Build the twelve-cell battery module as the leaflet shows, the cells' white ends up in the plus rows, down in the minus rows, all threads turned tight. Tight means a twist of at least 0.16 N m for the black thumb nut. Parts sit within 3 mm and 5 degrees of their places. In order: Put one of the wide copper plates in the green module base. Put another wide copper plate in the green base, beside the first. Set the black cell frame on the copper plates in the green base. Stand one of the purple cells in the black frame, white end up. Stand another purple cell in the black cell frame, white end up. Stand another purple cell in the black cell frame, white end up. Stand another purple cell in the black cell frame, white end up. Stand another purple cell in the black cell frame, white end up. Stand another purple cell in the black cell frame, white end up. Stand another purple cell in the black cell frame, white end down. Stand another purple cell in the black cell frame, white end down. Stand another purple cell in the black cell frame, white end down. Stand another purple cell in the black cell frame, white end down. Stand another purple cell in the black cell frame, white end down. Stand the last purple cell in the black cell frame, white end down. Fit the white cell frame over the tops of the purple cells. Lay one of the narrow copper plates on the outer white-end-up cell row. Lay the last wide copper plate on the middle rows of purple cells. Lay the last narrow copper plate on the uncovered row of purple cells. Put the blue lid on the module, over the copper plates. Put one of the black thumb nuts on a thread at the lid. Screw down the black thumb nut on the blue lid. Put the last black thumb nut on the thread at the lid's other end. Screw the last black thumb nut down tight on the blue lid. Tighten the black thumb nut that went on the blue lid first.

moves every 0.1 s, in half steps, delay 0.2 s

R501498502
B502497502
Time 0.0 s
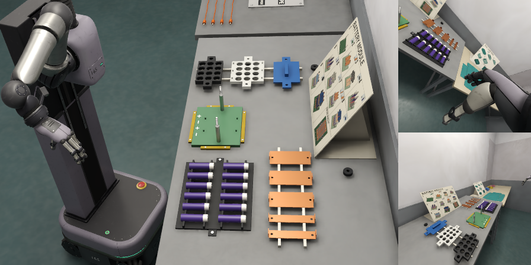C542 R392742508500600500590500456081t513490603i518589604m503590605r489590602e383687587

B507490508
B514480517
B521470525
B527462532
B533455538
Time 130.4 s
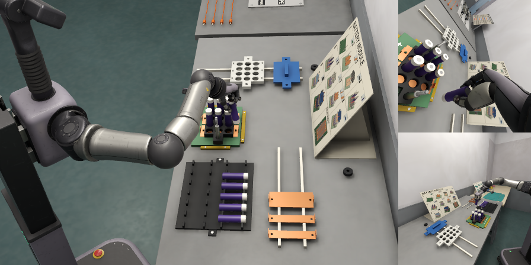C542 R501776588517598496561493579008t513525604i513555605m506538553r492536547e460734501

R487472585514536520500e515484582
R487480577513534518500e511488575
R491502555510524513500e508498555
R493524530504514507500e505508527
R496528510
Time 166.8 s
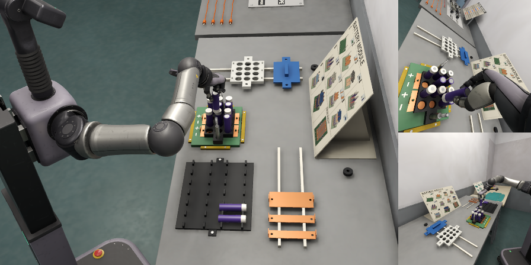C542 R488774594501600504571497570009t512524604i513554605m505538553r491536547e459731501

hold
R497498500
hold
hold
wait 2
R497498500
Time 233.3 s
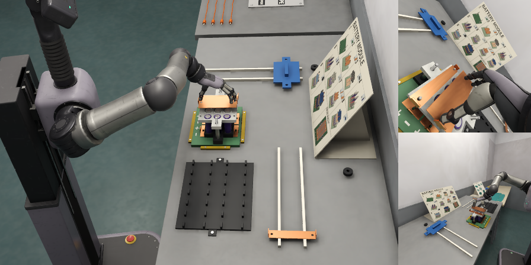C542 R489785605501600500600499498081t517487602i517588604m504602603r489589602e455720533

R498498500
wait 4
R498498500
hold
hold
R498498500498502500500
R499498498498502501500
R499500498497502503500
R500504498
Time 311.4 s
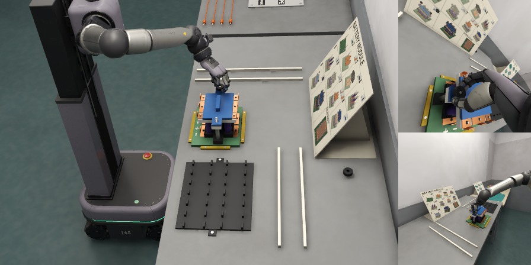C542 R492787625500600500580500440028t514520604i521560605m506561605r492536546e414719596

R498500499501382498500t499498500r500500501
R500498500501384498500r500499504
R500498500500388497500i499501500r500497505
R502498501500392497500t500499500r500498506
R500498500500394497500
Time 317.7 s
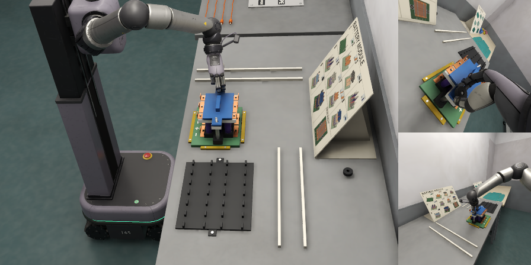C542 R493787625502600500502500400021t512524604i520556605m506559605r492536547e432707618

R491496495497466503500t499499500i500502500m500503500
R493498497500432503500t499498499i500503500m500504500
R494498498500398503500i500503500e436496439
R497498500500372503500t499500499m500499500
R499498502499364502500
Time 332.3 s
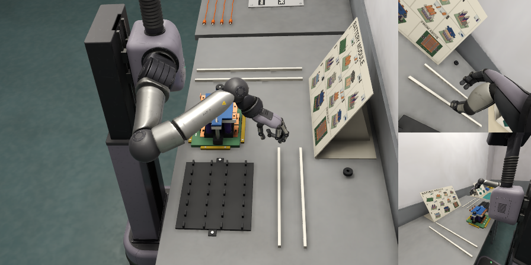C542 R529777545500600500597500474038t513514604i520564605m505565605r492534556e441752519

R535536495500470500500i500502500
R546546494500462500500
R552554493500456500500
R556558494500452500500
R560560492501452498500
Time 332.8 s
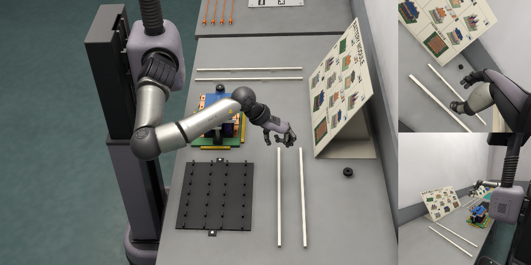C542 R536784544499600500600501495042t512512604i520566605m505567605r492534556e444749519

R569560492501454498500
R590554488501466498500
R613548489498480499500
R631540488
R637538490
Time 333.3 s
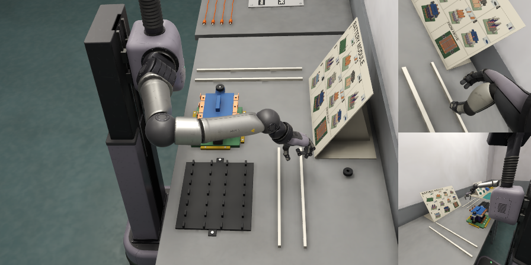C542 R553797542499600500597501525042t512512604i520566605m505567605r492534556e460735521

R636536492
R628534491
R608530495
R581522499
R546512501
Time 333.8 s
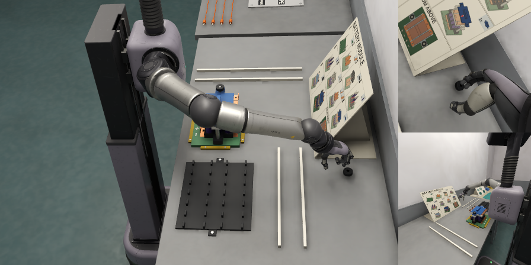C542 R581805539499600500597501526042t512512604i520566605m505567605r492534556e489737535

hold
hold
hold
R500498503
hold
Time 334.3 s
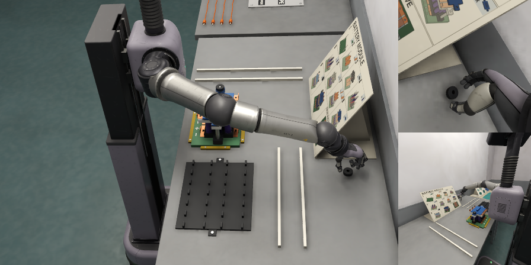C542 R587806539500600500597500525042t512512604i520566605m505567605r492534556e494741539

hold
hold
R495508509501500498500
R493518515
R491526514
R495528509
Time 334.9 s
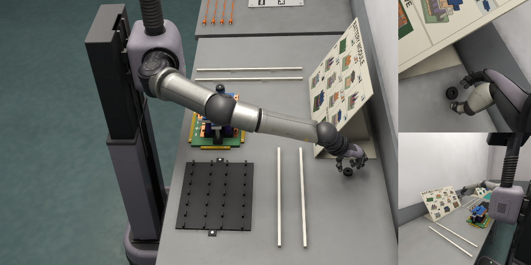C542 R587807540500600500597500525042t512512604i520566605m505567605r492534556e494742539

R497520503
hold
hold
hold
Rt500505500i500496500m500496500
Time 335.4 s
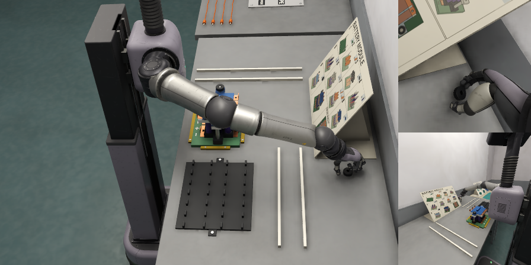C542 R586812541500600500597500525042t512512604i520566605m505567605r492534556e494743539

Ri500495500m500495500
Rt500505500i500495500
Rt500504500i500495500m500495500
Rt500504500i500495500m500495500
Ri500495500
Rt500503500i500495500m500495500
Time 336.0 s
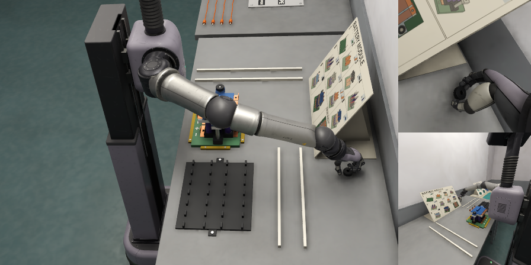C542 R586812541500600500597500525029t513518604i520560605m505560605r492534556e494743539

Rt500501500i500495500m500495500
Rt500499500i500499500m501500500
Rt500505499i499498499m500499499r500500499
Rt501512498i499497499m500497499r500500497
Rt501515497i499495499m500495498
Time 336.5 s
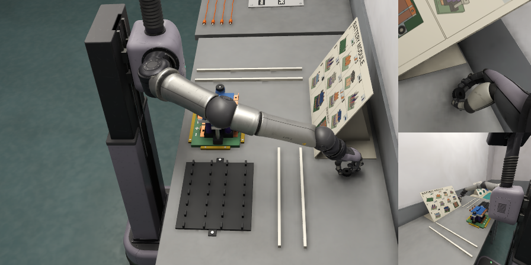C542 R586812541500600500597500525025t513518605i520555606m505557605r492534556e494743539

Rt501513497i499494498
Ri499492498m500493498r500500498
Rt501512497r500500498
Rr500500498
Rr500500498
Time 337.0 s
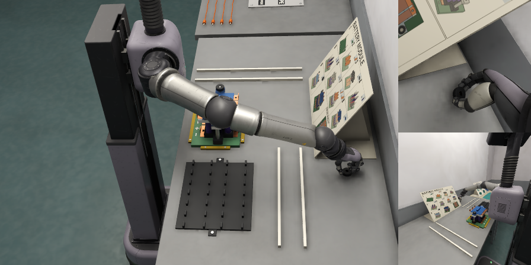C542 R586812541500600500597500525022t513521604i520555605m505556605r492534552e494743539

hold
R497494503t501513497r500500498
R492476504e489494488
R482456503e474478479
R447444505r500501499e445454457
R410444509e413442442
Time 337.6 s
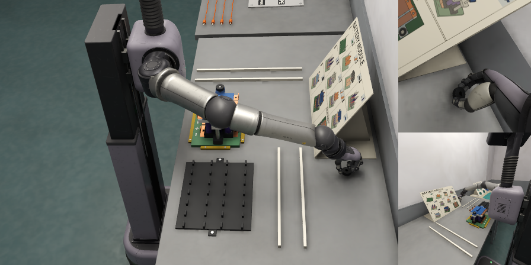C542 R585809541500600500597500525022t513521604i520555605m505556605r492534549e493742537

R377452511
R365456514r500501499
R361460516
R367456518
R391434517
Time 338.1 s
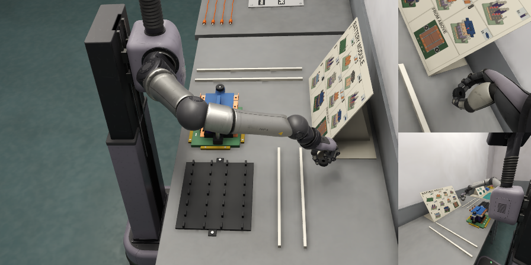C542 R562799542501600500597499525022t513521604i520555605m505556605r492536547e470732525

R422410514502496501500
R457402509500482503500
R481412505499468502500
R496436502499462502500
R499458502499464502500
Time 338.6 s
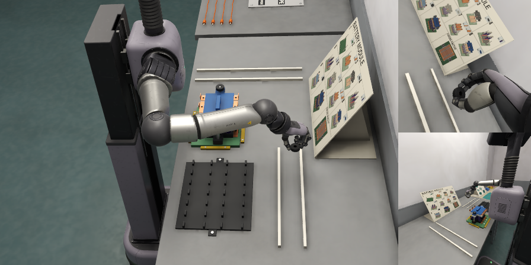C542 R546782545501600500594499533022t513521604i520555605m505556605r492536547e452738520

R500478503500476500500
hold
R499496502500496500500
R499498502
hold
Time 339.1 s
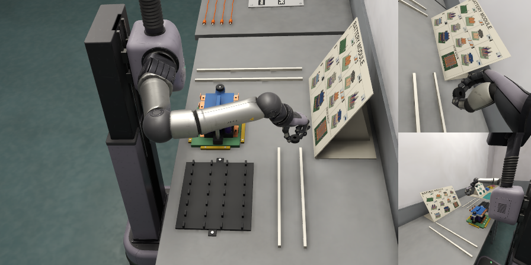C542 R546777545501600500588499548022t513521604i520555605m505556605r492536547e453735520

B499500500
B494501502
B484503505
B471506510
B460508513
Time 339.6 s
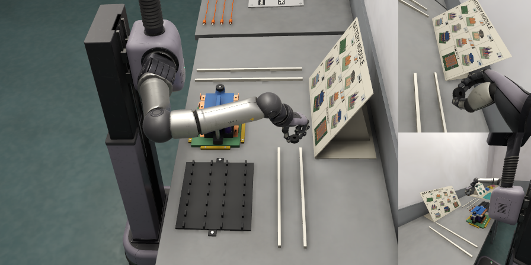C542 R545777546500600500587500549022t513521604i520555605m505556605r492536547e451735521

B450510516
B442511519
B436512521
R499498501 B433513522
B432513522
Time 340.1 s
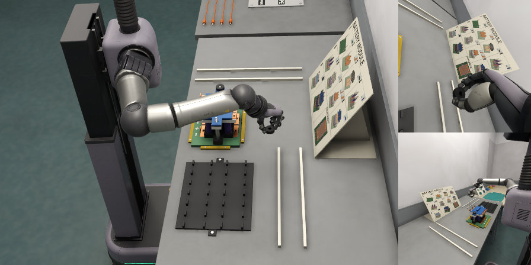C542 R523777560500600500584499554022t513521604i520555605m505556605r492536547e432735529

B433512522
B437512521
B443511519
B451510516
B461507513
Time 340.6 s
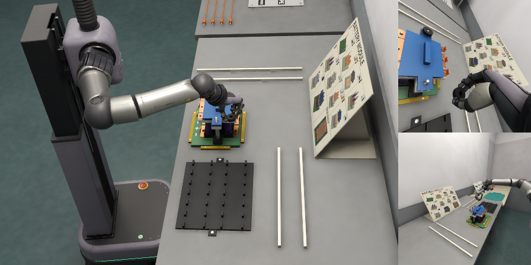C542 R495777575501600500580499560022t513521604i520555605m505556605r492536547e407735538

B472505509
B484503505
hold
hold
hold
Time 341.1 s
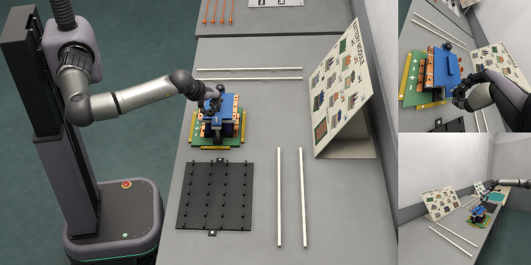C542 R484777581501600500578499563022t513521604i520555605m505556605r492536547e397735541

hold
hold
R497496503500492500500
R501498504500484500500
R503498503500472500500
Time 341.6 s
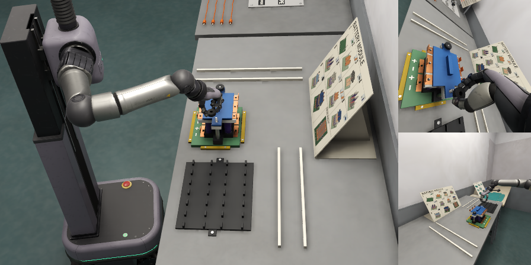C542 R485777581501600500577499563022t513521604i520555605m505556605r492536547e398735541

R503498503500464500500
R503498503500458500500
R501498504500456500500
R502498506500454500500
R501496504500454500500i499494498m499493497
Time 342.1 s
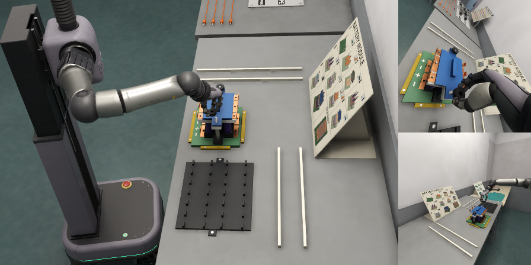C542 R485777581500600500559499581022t513521604i520555605m505556605r492536547e402732543

R504496505499454498500
R502496506500454500500
R502496506500452500500
R502496506500452500500
R503496503499454498500
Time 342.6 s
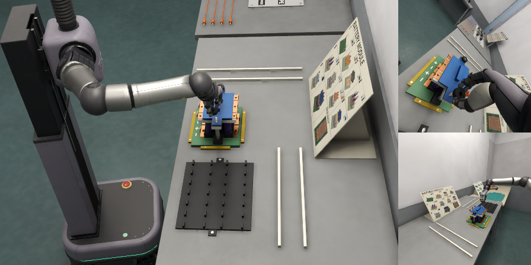C542 R486776582500600501527499596022t513521604i520555605m504556605r492536547e409729547

R501498504500454500500
R501496504500454500500
R501498504498454501500
R504496505497454500500
R501498504498454501500
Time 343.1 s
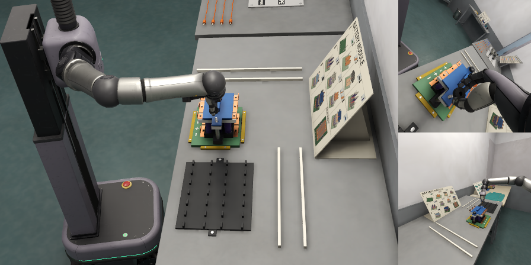C542 R487776582500600501493499600022t513521604i520555605m504556605r492536547e418728553

R501498504500454500500
R501504504500458500500
R501518504499470498500
R500532503500482500500
R498530501
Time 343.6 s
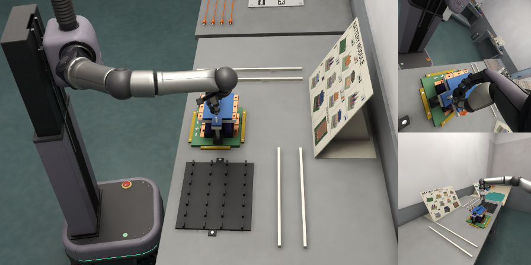C542 R487777583500600500462500592022t513521604i520555605m504556605r492536547e426728560

Rt500513496m501494498
R498504501
R497498503499500498500
R497498503
hold
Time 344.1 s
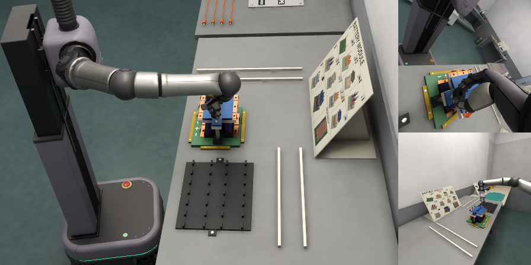C542 R487781583500600500458500591022t513521604i520555605m505556605r492536547e427729561

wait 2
R500500506
R502502509498500501500
R502508509
R501510507
R498512504
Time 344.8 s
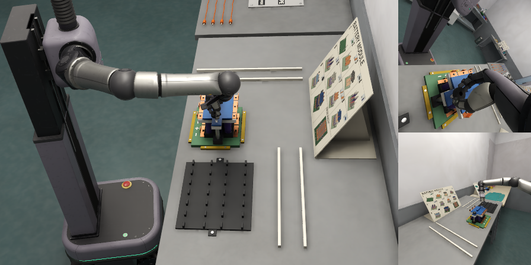C542 R488781583500600500458500591022t512521604i520555605m505556605r492536547e428729561

R497512503
R498512501
R498512501
R498512501
R498508501
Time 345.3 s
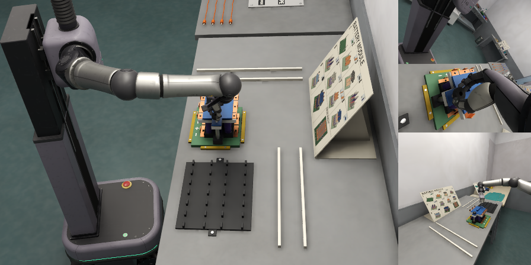C542 R488784584500600500458500591022t512521604i520555605m505556605r492536547e428730561

hold
hold
Rt501515496i499493498m499492497
R498500501500502500500t502520494i499491498m499489496
R498500501500508500500t502521494i499490498
R500500503500520500500
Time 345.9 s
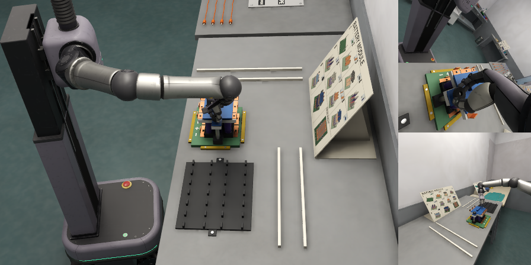C542 R488786584500600500459500591021t512521604i520555605m505556605r492536547e428731561

R500500503500534500500
R498500501499568498500i498491497e450502451
R498500501499598498500t502521493
R500500500499622498500
R500500500502630499500
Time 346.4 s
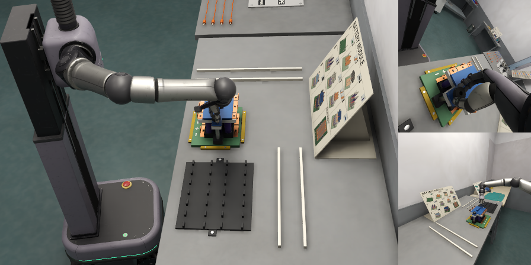C542 R488786584500600499492501600021t512522604i521554606m504556605r492536547e420730554

R500500500502630499500
R501500502502626499500
R503500500500620497500
R503500500500612497500
R502500499500608497500e484462506
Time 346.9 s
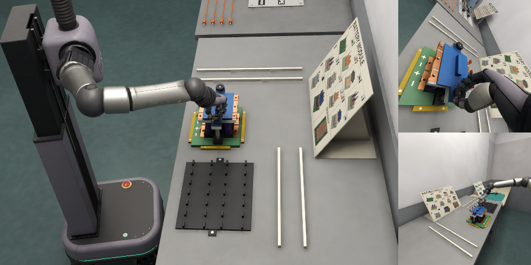C542 R488786584499600499576501565021t513522604i521555606m504556605r492536547e403729544

R502500499500606500500t502520494i498489497e499466511
R502500499500608500500
R500500497500614500500e536452535
R500500497499622498500
R500500497499630498500
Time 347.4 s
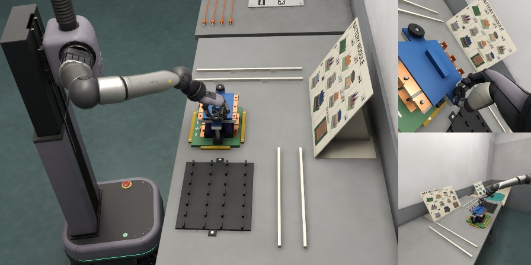C542 R488786584499600500600501491021t514522604i521555606m505556605r492536547e403721548

R500500497499632498500e582446582
R497500497499634498500
R497500497499630498500t499521493m500491496
R496500498498608501500e567494571
R497500500498580501500
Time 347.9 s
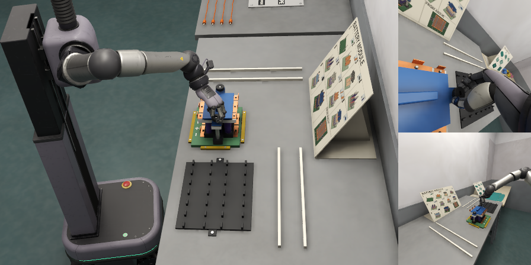C542 R488786584500600500549500413021t514521605i521554606m505554605r492536547e419710564

R496500498500548503500
hold
hold
hold
R497498500500500500500
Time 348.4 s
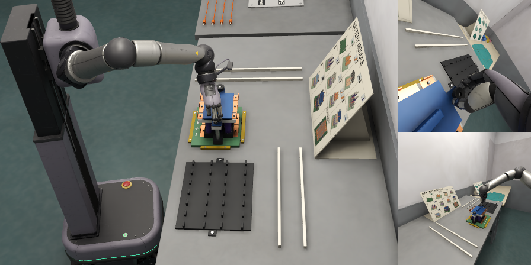C542 R488786584500600500514500401021t512520604i521553605m505554605r492536547e426710571

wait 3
R497500500501496502500t502520494i498493497m500493497
R494500500501492502500t501509498i499497499m500497499
R494500500501482502500t500499500i500501500m500501500
R494500500500466503500t500498500i500501500m500502500
R497500500500434503500t499498500i500503500m500503500
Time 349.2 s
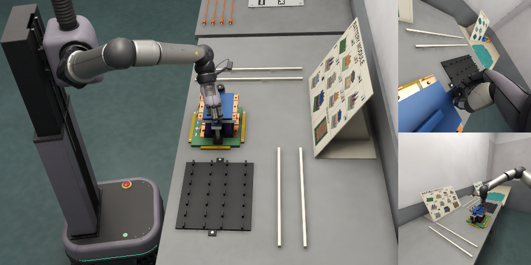C542 R488786583500600500517500402022t513520605i521554605m505555605r492536547e425710570

R497500500501400502500t499497500i500504500m500504500e441510432
R497498503501378502500t499497500i500508500m500505500r500499503
R495498504500370500500i500506500r500499504e414544405
R497498505500368500500t500501500r500499505
R498500504502370499500i499501500r500499505
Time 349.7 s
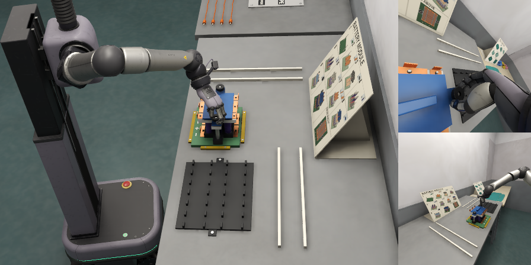C542 R488786583499600500571501429033t513515605i521560605m505560605r492535549e413713557

R500498503502376499500m501501500
R500498503502384499500r500500503e456564456
R501498502499390498500t500501500
R501498502499392498500e494554481
R500498500499392498500
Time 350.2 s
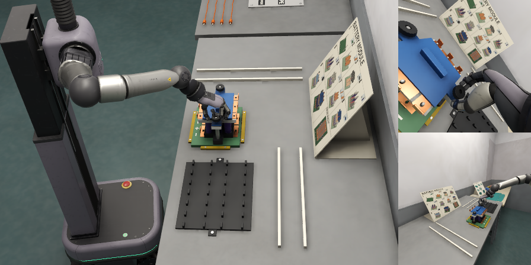C542 R488786583499600500599501514034t513516605i520562605m506562605r492534555e401726545

R500498500500388500500
R498498501500384500500
R500498503502376499500
R500498506503372500500i500499500
R500498506503368500500
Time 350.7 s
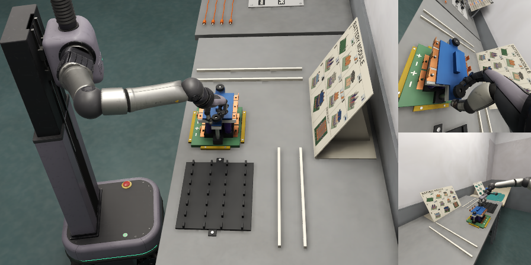C542 R488786583499600498558502582034t513516605i520563605m506562605r492534556e408730546

R500498506503370500500
R498498504502392499500
R498498504502420499500
R497498503500454500500
hold
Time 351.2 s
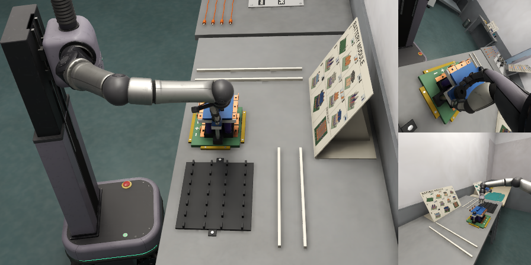C542 R488786583500600500471500596033t513517605i520562605m506562605r492534556e426730559

hold
hold
hold
Re499516493
Re498528489
Re495536486
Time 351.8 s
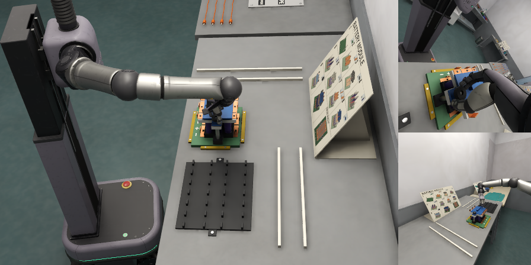C542 R488786583500600500458500591033t513517605i520562605m506562605r492534556e428731561

Re498532489
Re499536490
R498498501e499532493
Re500534494
hold
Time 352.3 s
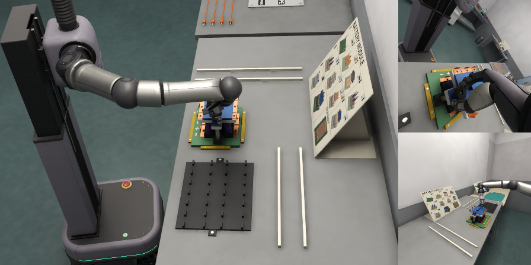C542 R488786583500600500458500591033t513517605i520562605m506562605r492534556e428739559

hold
hold
hold
Rt500506500i500495500m500496500
R497500503500504500500
R498500504500510500500t500506500i500495500m500496500
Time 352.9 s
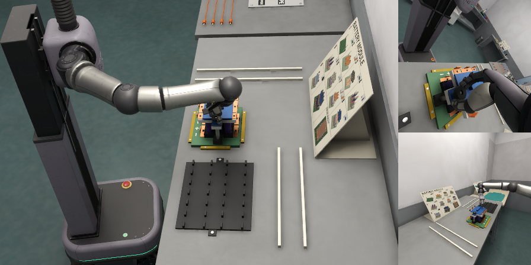C542 R488786583500600500458500591033t513517605i520562605m506562605r492534556e428741558

R497500503500522500500t500505500i500497500m500501500
R498500501499540498500t500502499m500499500e469508471
R498500501499574498500t501510497i499495499m499495499r500500498
R498500501499606498500t502518494i499491497m499491497
R498498501502626499500t503521493i499489496m499490496r500500497
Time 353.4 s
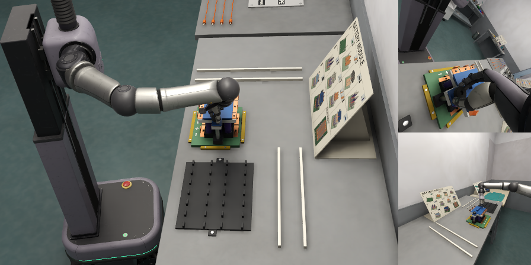C542 R488786583500600499473501596024t512522605i520558606m506560605r492534555e423742554

R498498501502632499500i498488496m500489496
R500498500502634499500r500500498
R501498502502634499500r500500498
R500498500502632499500r500500498
R500498500500630497500
